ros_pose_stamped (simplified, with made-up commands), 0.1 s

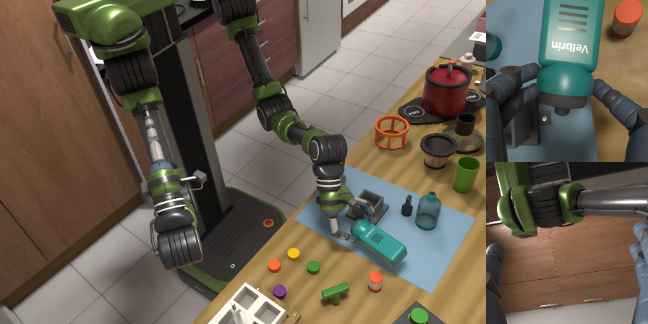R 337 -390 1186, -81 58 -2, -3 -8 -100, 126, tips 0 -75 146, 12 74 147, -12 74 147. L 700 -123 852, 57 13 -81, -23 -92 -31, 48, tips 0 32 144, 12 -34 147, -12 -33 146. Base. Camera 976 -772 1745, -53 53 -66, 79 60 -15
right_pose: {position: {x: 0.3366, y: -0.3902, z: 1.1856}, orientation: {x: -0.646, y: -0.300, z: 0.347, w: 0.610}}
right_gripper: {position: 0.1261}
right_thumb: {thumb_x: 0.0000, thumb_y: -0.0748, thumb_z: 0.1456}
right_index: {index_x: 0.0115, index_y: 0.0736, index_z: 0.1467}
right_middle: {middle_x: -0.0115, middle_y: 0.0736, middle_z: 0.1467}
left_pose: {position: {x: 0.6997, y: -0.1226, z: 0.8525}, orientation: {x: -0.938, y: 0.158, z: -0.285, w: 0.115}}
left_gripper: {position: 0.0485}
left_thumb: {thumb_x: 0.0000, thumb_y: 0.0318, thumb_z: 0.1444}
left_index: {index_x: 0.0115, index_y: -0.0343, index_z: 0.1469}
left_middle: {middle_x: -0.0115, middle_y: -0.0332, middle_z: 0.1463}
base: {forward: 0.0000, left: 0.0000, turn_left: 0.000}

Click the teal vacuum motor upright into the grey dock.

right_pose: {position: {x: 0.3364, y: -0.3903, z: 1.1856}, orientation: {x: -0.646, y: -0.300, z: 0.347, w: 0.610}}
left_pose: {position: {x: 0.6975, y: -0.1096, z: 0.8577}, orientation: {x: -0.877, y: 0.300, z: -0.332, w: 0.174}}
left_gripper: {position: 0.0340}
left_thumb: {thumb_x: 0.0000, thumb_y: -0.0017, thumb_z: 0.1308}
left_index: {index_x: 0.0115, index_y: -0.0033, index_z: 0.1369}
left_middle: {middle_x: -0.0115, middle_y: -0.0050, middle_z: 0.1378}
